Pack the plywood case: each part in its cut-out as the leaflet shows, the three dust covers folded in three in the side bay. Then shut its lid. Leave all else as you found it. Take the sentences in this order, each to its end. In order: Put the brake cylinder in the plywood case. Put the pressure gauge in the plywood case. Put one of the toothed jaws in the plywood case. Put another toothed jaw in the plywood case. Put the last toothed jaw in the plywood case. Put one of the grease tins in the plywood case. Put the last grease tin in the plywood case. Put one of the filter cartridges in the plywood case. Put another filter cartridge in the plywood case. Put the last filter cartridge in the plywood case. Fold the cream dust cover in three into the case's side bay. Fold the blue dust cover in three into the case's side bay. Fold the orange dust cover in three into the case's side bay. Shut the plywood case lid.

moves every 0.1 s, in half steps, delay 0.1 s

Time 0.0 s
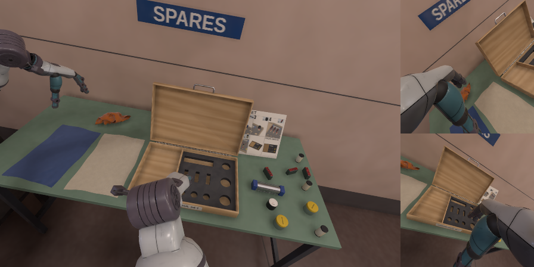C542 R497646324500600500541500591119t521486652i530630654m506630655e519655211 L376625426500600500460501408119t522514652i530370654m506370654e273633374

hold
L475506494500504500500
L436514483500512500500
L403520477500516500500
L393520474498518499500
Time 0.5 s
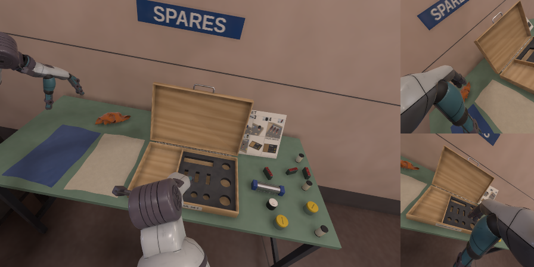C542 R498647324500600500541500591119t521486652i530630654m506630655e519656211 L368627424500600501455501411119t522514652i530370654m506370654e267635373

L397522472498518499500e403530464
L401522473497518500500e406526459
L403522474497518500500e407530455
L400520475497518500500
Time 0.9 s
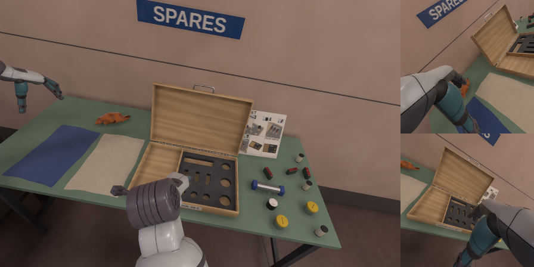C542 R497646324500600500541500591119t521486652i530630654m506630655e519656211 L344633417500600501442501418119t522514652i530370654m506370654e241644363

L397522475497518500500
L397524475497518500500
L400522475498518499500
L400522475498518499500
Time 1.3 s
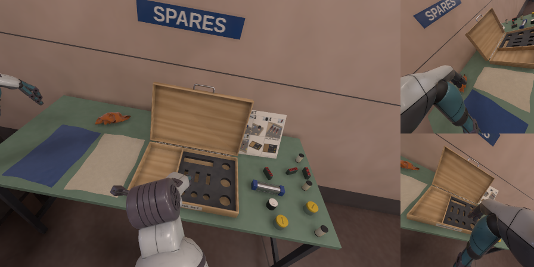C542 R497646324500600500541500591119t521486652i530630654m506630655e519656211 L326637412500600501433501425119t522514652i530370654m506370654e228649354

L397522475497518500500e424518428
R492496501 L496496499501502498500 B500500500
L497496498
L497500500500500500500
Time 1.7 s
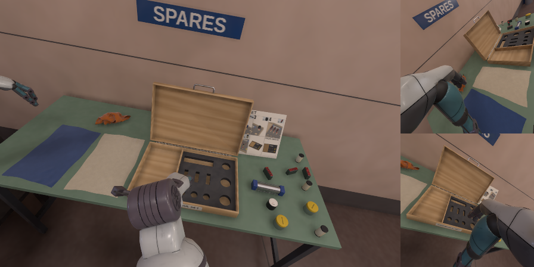C542 R498646323500600500541500591119t521486652i530630654m506630655e519656211 L324637411501600502431502428119t521514652i530370654m506370654e224650351

hold
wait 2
B500499500
B501497501
B502494502
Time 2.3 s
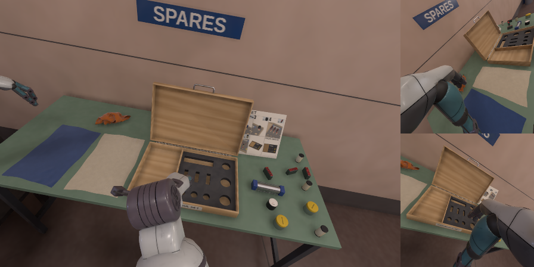C542 R497646323500600500541500591119t521486652i530630654m506630655e519656211 L323636411501600501431501427119t521514652i530370654m506370654e224650351

B503491502
B504489502
B505488503
B505486504
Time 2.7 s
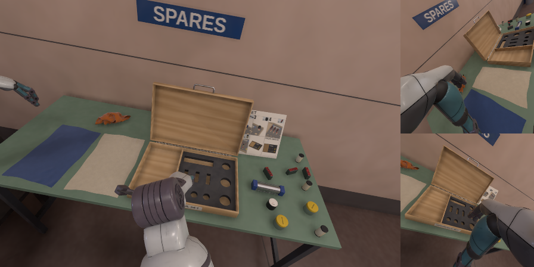C542 R500646324500600500540500592119t521486652i530630654m506630655e523656211 L325637411501600501432501427119t521514652i530370654m506370654e227650350

B506484504
B506481505
B507480505
B508478506
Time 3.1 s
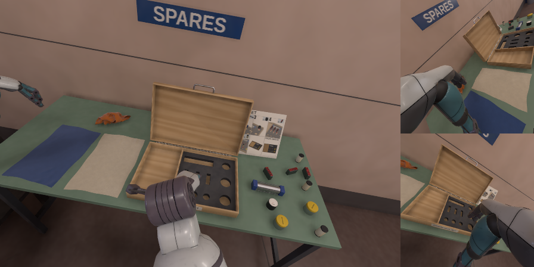C542 R507646326500600500539500592119t521486652i530630654m506630655e532656214 L331637410501600501433501426119t521514652i530370654m506370654e234650347

B509476506
B509474506
B510473506
B511471507
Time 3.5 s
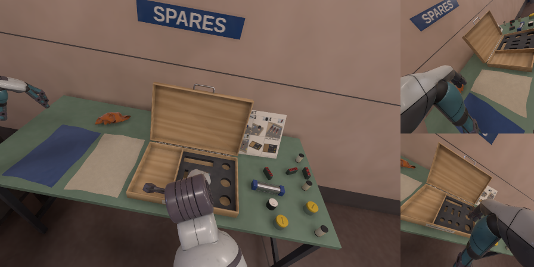C542 R516646328500600500537500593119t521486652i530630654m506630655e544656216 L339637409501600501434501425119t521514652i530370654m506370654e243650345

B511470508
B511468509
B512467509
B513466509
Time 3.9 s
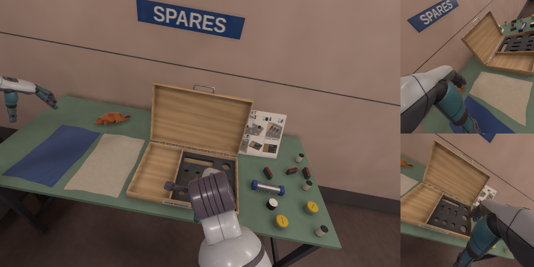C542 R527646331500600500535500594119t521486652i530630654m506630655e558656220 L348637408501600501436501423119t521514652i530370654m506370654e254650341

B513465508
B513463509
B514462510
B514461510
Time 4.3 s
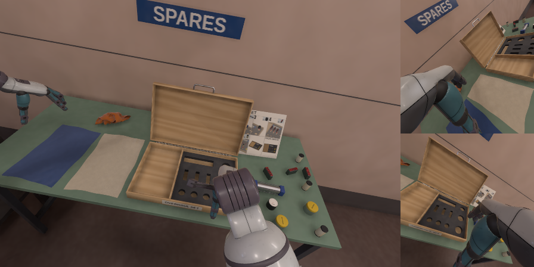C542 R540646335500600500533500595119t521486652i530630654m506630655e574656225 L359637407501600501438501422119t521514652i530370654m506370654e267650338

B514461510
B515460510
B515459510
B515459510
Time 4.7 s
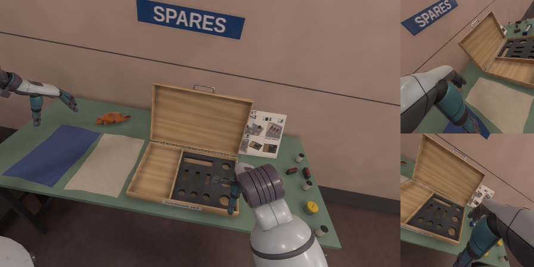C542 R552646339500600500530500595119t521486652i530630654m506630655e587656230 L369637406501600501440501420119t521514652i530370654m506370654e278650335

B515459511
B515458511
B515458511
B516458510
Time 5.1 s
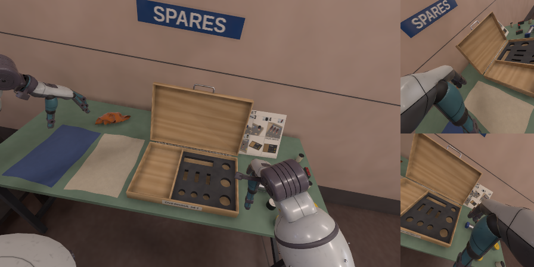C542 R567646345500600500527500596119t521486652i530630654m506630655e605656236 L382637406500600501443501418119t521514652i530370654m506370654e293650332

B516458510
B515458510
B515459511
B515460511
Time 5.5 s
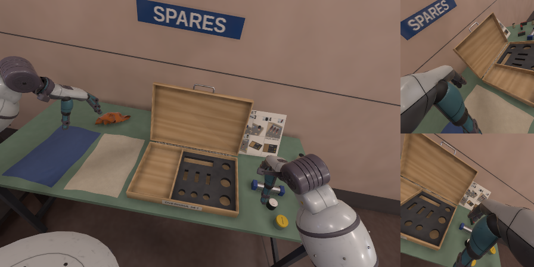C542 R584646351500600500524500597119t521486652i530630654m506630655e628656245 L397637406500600501445501416119t521514652i530370654m506370654e312650329

B515460510
B514460510
B514461510
B514462510
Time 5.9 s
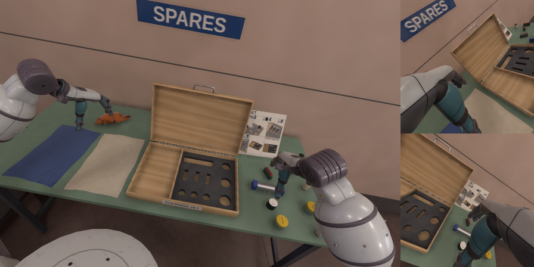C542 R596646357500600500521500598119t521486652i530630654m506630655e641656250 L408637407500600501448501415119t521514652i530370654m506370654e323650327

B514462509
B513463509
B513465509
B513466509
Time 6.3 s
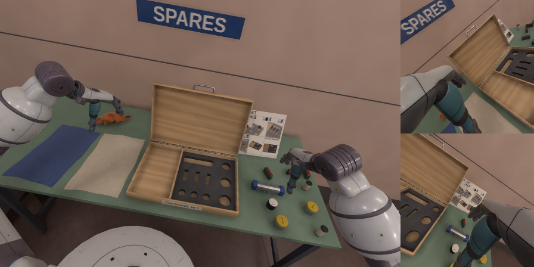C542 R609646363500600500518500598119t521486652i530630654m506630655e657656258 L419637407500600501450501413119t521514652i530370654m506370654e337650326

B512467508
B511469508
B511471508
B510472507
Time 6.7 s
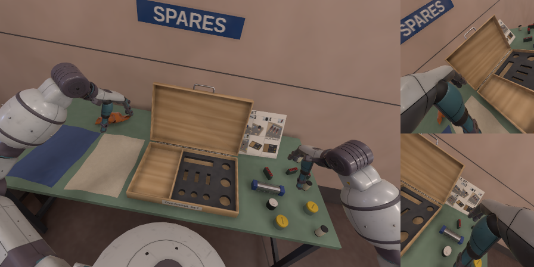C542 R620646368500600500516500599119t521486652i530630654m506630655e670656265 L430637408500600501452501412119t521514652i530370654m506370654e349650324

B509473506
B509475506
B509477506
L500500500 B508478506
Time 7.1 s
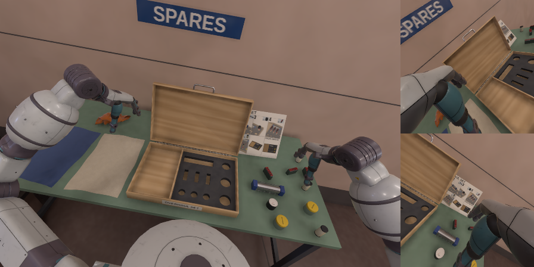C542 R629646373500600500514500599119t521486652i530630654m506630655e681656270 L438637409500600501454501411119t521514652i530370654m506370654e359650324

B507480505
B506482505
B506485504
B505487503
